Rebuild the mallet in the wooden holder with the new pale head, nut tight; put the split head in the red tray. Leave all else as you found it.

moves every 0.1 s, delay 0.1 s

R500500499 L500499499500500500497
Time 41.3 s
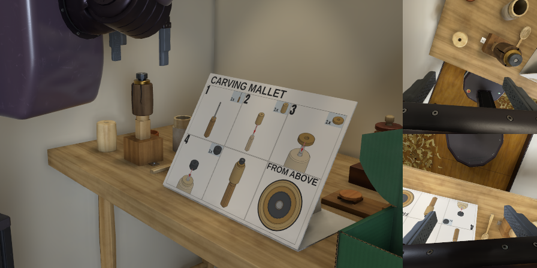C516 R470539512500600500414500551110e512441451 L437539602500600500586500449110e374459559

L501500498500507500500
L503500497500519500492
L505500497500533500500
R500499498 L507501496500545500495e511493494
L509502495500551500500
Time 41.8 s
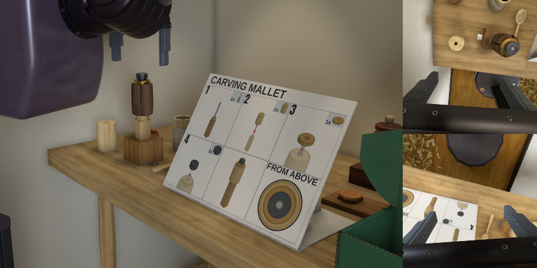C516 R470539512500600500414500551110e512441451 L438539601500600500562500421097e376458559

L509501495500553500495e510498498
L509501496500553499500e507503503
L509502496500554499494e508502502
L508502496501554500500e510501500
L508502495501554500495e509502501
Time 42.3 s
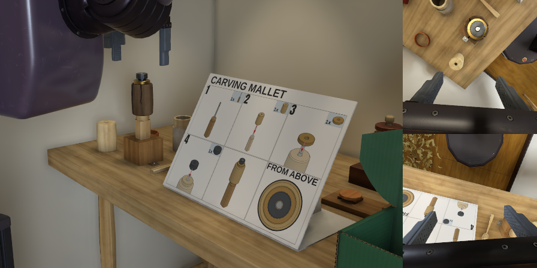C516 R470539512500600500414500551110e512441451 L443540599500600499466500406086e380456557

L509501495500554500500e509504503
L509501496500553500495e510503502
L509502496500553500500e509503501
L508502495500554500494e509502500
L508501495500554500500e509503501
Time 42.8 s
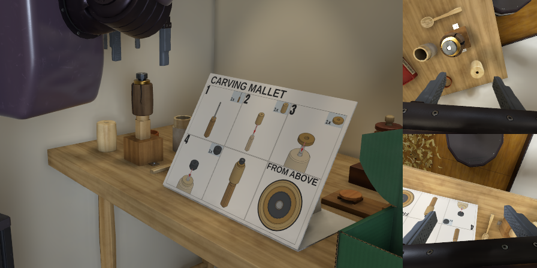C516 R470539512500600500414500551110e512441451 L448542597500600500402500480071e384457558

L509501496500554499495e509502500
L509502496500554499500e509502501
L508501496500554500495e509503501
L508501496500553500500e510502500
L509502495500553500495e510503500
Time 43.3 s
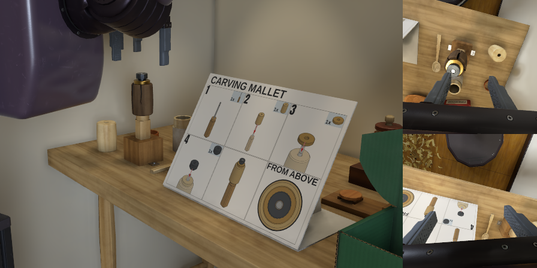C516 R470539512500600500414500551110e512441451 L453543596500600499432500574060e388458558

L509502495500554500500e509505501
L508502496500554500494e509503500
L508501496500554499500e509502500
L508501496500554499495e509503500
L508502496500553500500e510502498
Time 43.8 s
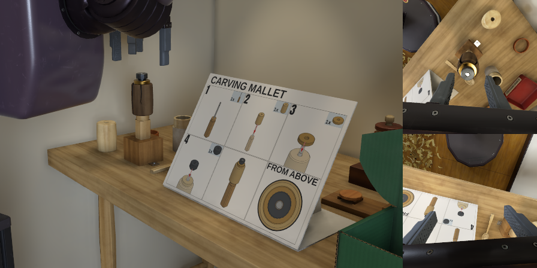C516 R470539512500600500414500551110e512441451 L458544594500600500528500596044e392458557

L508502496500552500500e511503499
L507501496500544500500e509501498
L505501497500533500500
L502500498500520500500
L500499498500508500497
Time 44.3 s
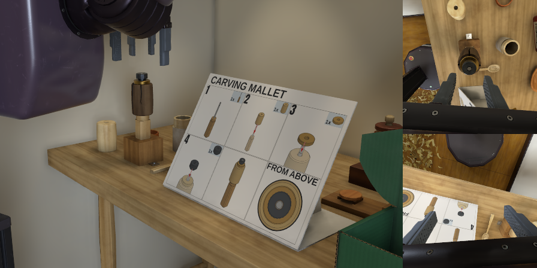C516 R470539512500600500414500551110e512441451 L462545592500600500588501547044e396458556

L499499499500501500497
L499500499500499500497
L499500499500499500497
hold
hold
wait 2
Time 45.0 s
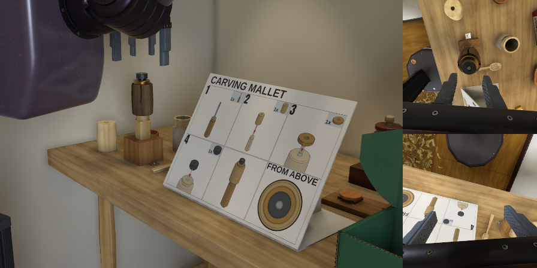C516 R470539512500600500414500551110e512441451 L462545592499600500589501545041e396458555

hold
L499499498
L498498498
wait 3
L499510499501503499500
L499521499501505499500
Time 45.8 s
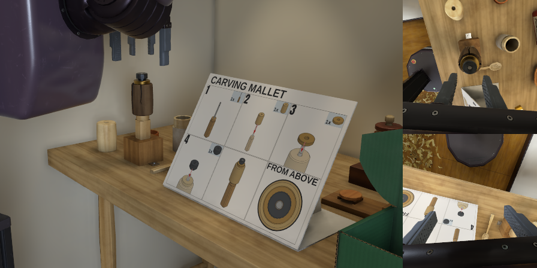C516 R470539512500600500414500551110e512441451 L462545592499600500589501545041e396458555

L499527500500506500500
L499529500500506500500
L499526499
L499519499
L499510499
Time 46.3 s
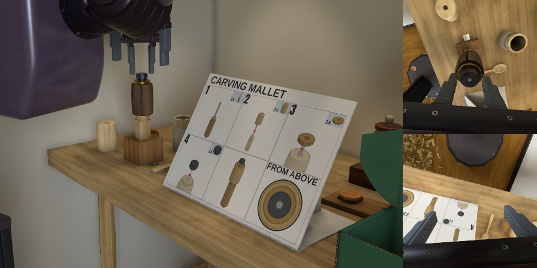C516 R470539512500600500414500551110e512441451 L462559592500600500593500536041e396463560

hold
hold
L499499499500500499479
hold
hold
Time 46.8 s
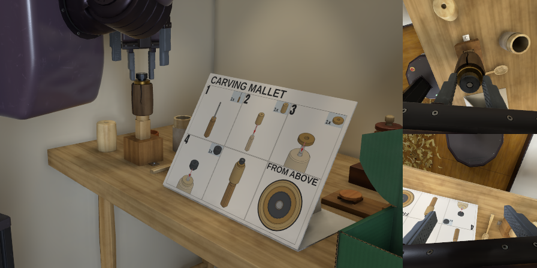C516 R470539512500600500414500551110e512441451 L462561592501600500593499537041e396464561

hold
hold
hold
hold
hold
L500499499500494500500
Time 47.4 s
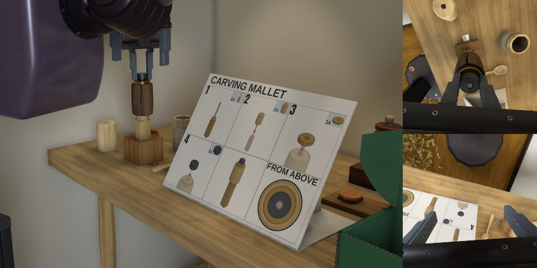C516 R470539512500600500414500551110e512441451 L462561592501600500593499537030e395464561

L500499499500485500500
L500499499500475500500e500511507
L499499499500466500500e498516510
L499499499500456500500
L499499499500449500500
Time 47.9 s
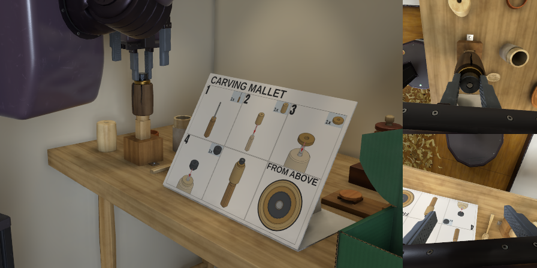C516 R470539512500600500414500551110e512441451 L462561592500600500574500567030e395468563

L499499499500446500500e501509505
L499499499500445500500
L500499499500445500500
L500499499500445500500e502507503
L499499499500445500500e503500499
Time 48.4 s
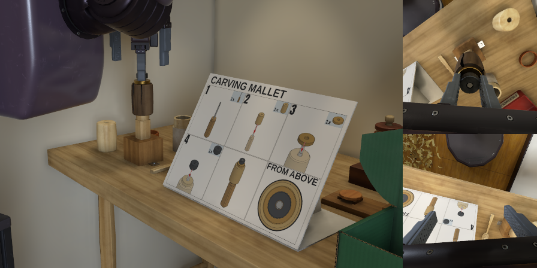C516 R470539512500600500414500551110e512441451 L462561592499600500483500599030e394474567

L499499498501446500500e503498498
L500499498501446500500e502501500
L500499499500445500500e503501500
L499499500500445500500e503502500
L499499499500445500500e502500499
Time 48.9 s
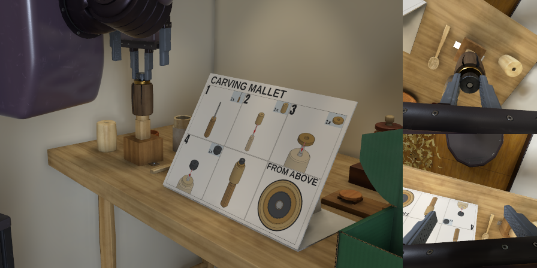C516 R470539512500600500414500551110e512441451 L462561592499600500406499535030e394474567

L499499499501445500500e502500499
L499499499501445500500e502501500
L499499499500445500500e502500500
L499499499500445500500
L499499499500445500500e502502500
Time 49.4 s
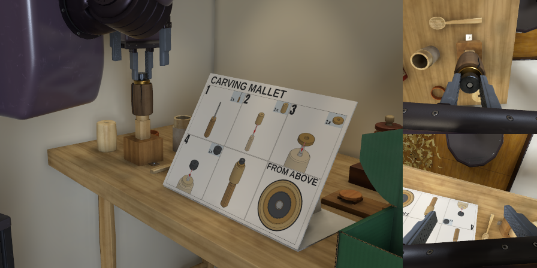C516 R470539512500600500414500551110e512441451 L462561592500600499430499429030e393474567

L499499499500445500500e502500499
L499499499500445500500e502501500
L499499499500445500500e502500500
L499499499500445500500e502501500
L499499499500445500500e502500500
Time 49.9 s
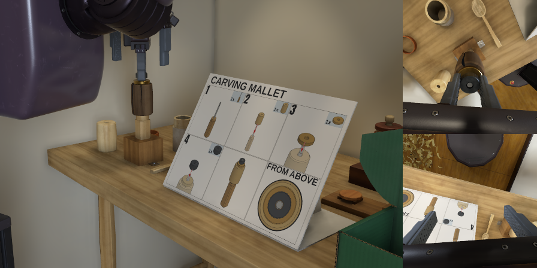C516 R470539512500600500414500551110e512441451 L462561592500600499516499401030e393474567

L499499499500445500500
L499499499500449500510e501508503
L499499499500468500508
L499499499500489500500
L499499499500498500500
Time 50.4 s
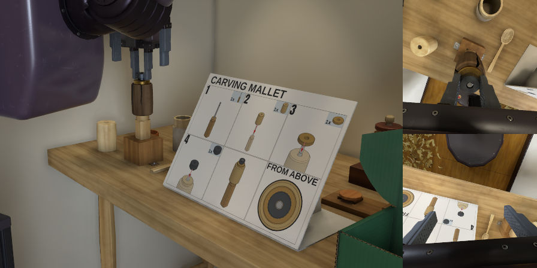C516 R470539512500600500414500551110e512441451 L462561592501600500588499452032e392476568

hold
hold
hold
hold
L500499498500523500500
L500499498500547500500
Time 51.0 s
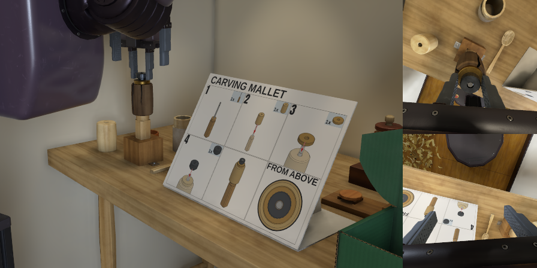C516 R470539512500600500414500551110e512441451 L462561592501600499580499441038e393475567

L499499499501554500500e506488493
L499499499500554500500
L499499499500555500500
L499499499500555500500
L499499499500555500500
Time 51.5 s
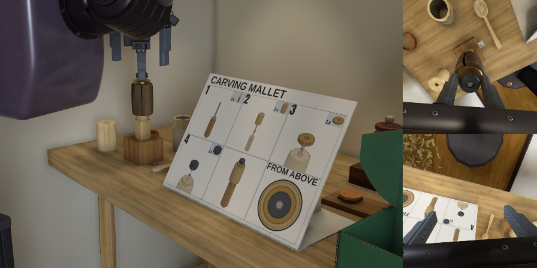C516 R470539512500600500414500551110e512441451 L462561592500600499500499400038e394470565

L500499499500555500500e504500499
L499499499500554499500e502505503
L499500499500554500500
L499500499500555500500e504501499
L499499498500555500500e502504502
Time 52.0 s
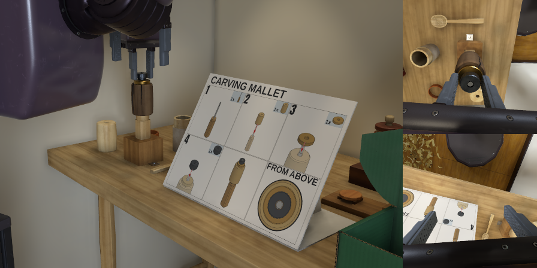C516 R470539512500600500414500551110e512441451 L462561592499600499414499450038e395468563

L499499499500554500500
L500499499500554499500e502500500
L500499499500555499500e501504502
L499500499500555500500e502502500
L499499499501555500500e502501500
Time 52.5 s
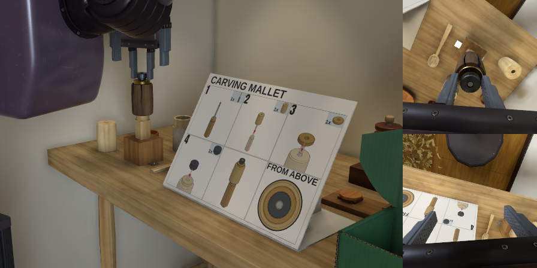C516 R470539512500600500414500551110e512441451 L462561592499600500413500549038e395469564

R499499499 L499499499501555500500e501503501
L499499499500555500500
L500499499500554500500e502501500
L500499499500554500500e501504503
L499500499500555500500e501502501
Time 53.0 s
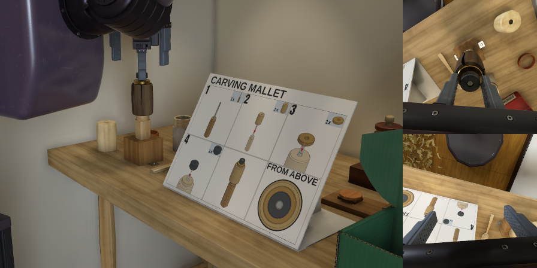C516 R470539512500600500414500551110e512441451 L462561592500600501498499600038e395468563

L499499499500555500500e502501500
L499499499500554500500e502501500
L500499499500554500500e503501500
L500499498500551500500
L500499498500532500500
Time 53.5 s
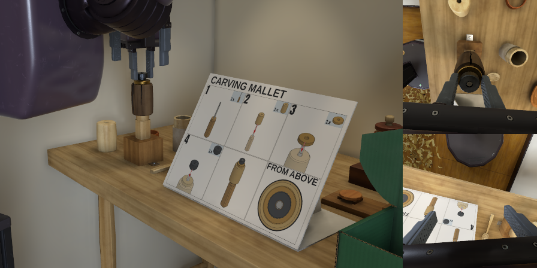C516 R470539512500600500414500551110e512441451 L462561592501600501585499553038e394468563

L499499499500511500500
hold
L499499499500500500483
hold
hold
hold
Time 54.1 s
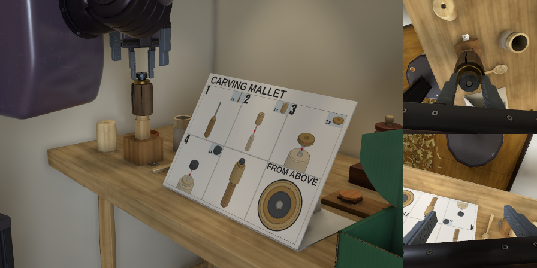C516 R470539512500600500414500551110e512441451 L462561592501600500593499536038e395467563

hold
hold
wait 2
L499500499500477500500
L499500499500454500500
L499500500500445500500
